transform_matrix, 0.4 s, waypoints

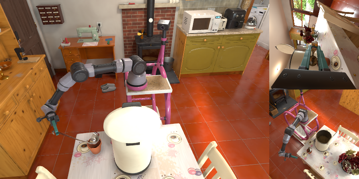R 633 -664 946, 88 47 -9, -3 -13 -99, 19. Camera 1368 -192 1793, -80 5 -59, 8 100 -2
matrix: 0.481 -0.034 0.876 0.633 -0.871 -0.132 0.473 -0.664 0.099 -0.991 -0.093 0.946; gripper: 0.019

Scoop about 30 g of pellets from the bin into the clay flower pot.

matrix: 0.470 0.023 0.882 0.627 -0.879 0.103 0.465 -0.673 -0.081 -0.994 0.069 0.891; gripper: 0.010
